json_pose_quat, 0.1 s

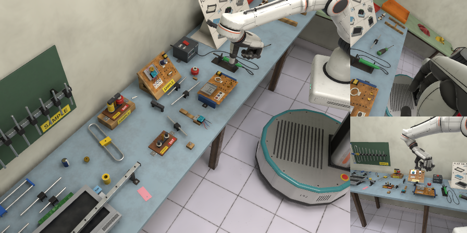R 539 251 280, -1 0 -100, -52 -85 0, 22, tips 24 36 155, 24 97 157, 9 62 105, -14 57 94, -30 56 84. Base. Camera 487 1390 1257, 18 -60 -78, -95 -30 1
{"arm": {"position": [0.539, 0.251, 0.280], "rotation": [0.000, 0.963, -0.271, -0.003], "gripper": 0.022, "thumb": [0.024, 0.036, 0.155], "index": [0.024, 0.097, 0.157], "middle": [0.009, 0.062, 0.105], "ring": [-0.014, 0.057, 0.094], "little": [-0.030, 0.056, 0.084]}, "base": [0.000, 0.000, 0.000]}

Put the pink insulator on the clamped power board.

{"arm": {"position": [0.539, 0.251, 0.279], "rotation": [0.000, 0.962, -0.272, -0.004], "thumb": [0.023, 0.036, 0.155], "middle": [0.009, 0.062, 0.106]}, "base": [0.019, 0.045, 0.000]}
